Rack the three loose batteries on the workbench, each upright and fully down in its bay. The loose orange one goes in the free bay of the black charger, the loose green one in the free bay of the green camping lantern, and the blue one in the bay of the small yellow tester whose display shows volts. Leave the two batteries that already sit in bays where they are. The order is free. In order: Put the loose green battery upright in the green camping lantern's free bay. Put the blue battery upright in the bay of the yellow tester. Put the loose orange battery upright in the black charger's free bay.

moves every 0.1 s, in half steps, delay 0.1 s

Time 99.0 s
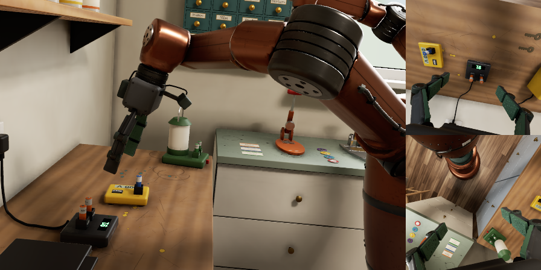C513 R566523569500600500428500431138e646473600 L457565468471596503489500401132e533500396

hold
hold
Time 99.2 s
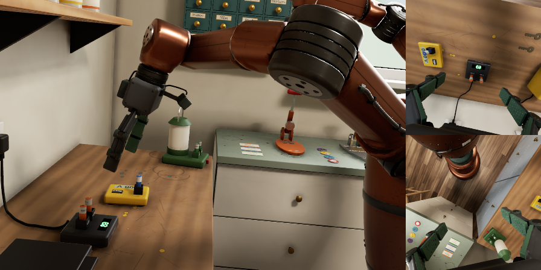C513 R566523569500600500428500431138e646473600 L457565468471596503489500401138e533500396

hold
hold
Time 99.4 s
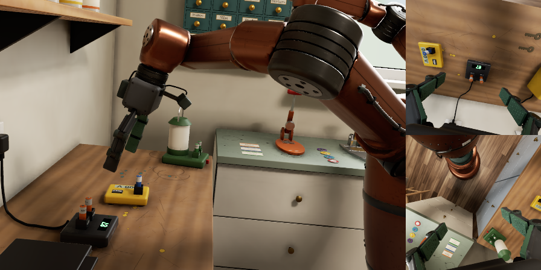C513 R566523569500600500428500431138e646473600 L457565468471596503489500401138e533500396

hold
hold
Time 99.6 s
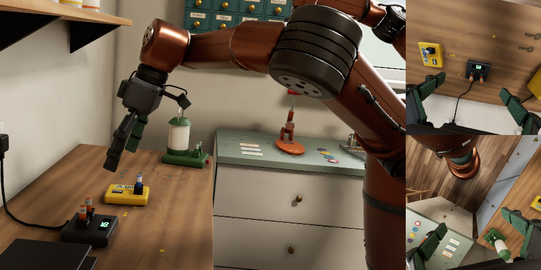C513 R566523569500600500428500431138e646473600 L457565468471596503489500401138e533500396

hold
hold
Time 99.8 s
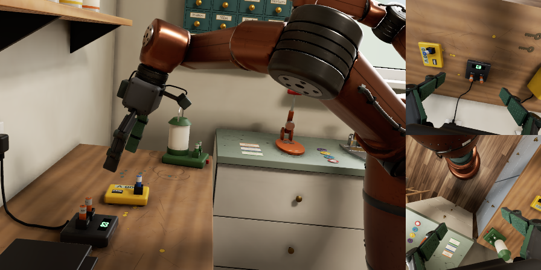C513 R566523569500600500428500431138e646473600 L457565468471596503489500401138e533500396

hold
hold
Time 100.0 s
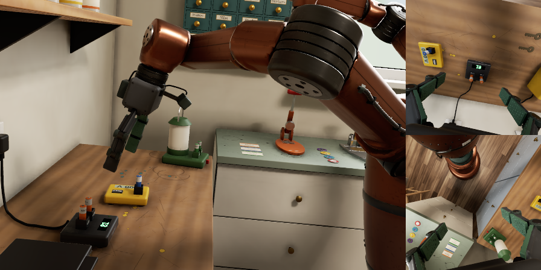C513 R566523569500600500428500431138e646473600 L457565468471596503489500401138e533500396

hold
hold
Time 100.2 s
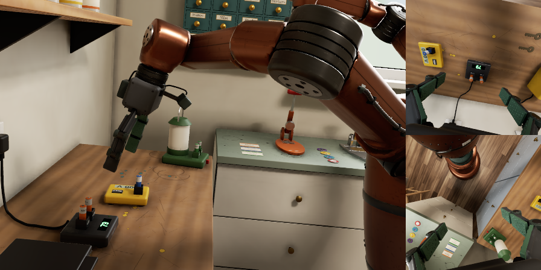C513 R566523569500600500428500431138e646473600 L457565468471596503489500401138e533500396

hold
hold
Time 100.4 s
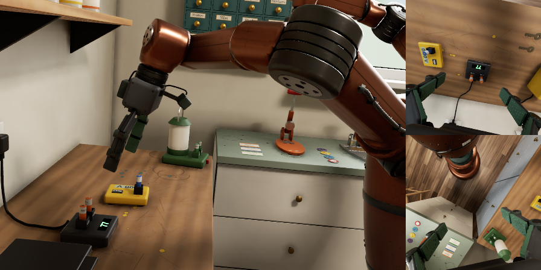C513 R566523569500600500428500431138e646473600 L457565468471596503489500401138e533500396

done
